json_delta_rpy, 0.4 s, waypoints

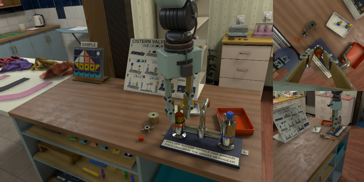R 744 -145 973, 0 0 -100, 69 -72 0, 45. Camera 141 -331 1399, 77 45 -46, 46 -88 -10

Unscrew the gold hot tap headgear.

{"arm": {"position": {"x": -0.1, "y": 0.2, "z": 0.3}, "grip": 0.14}}
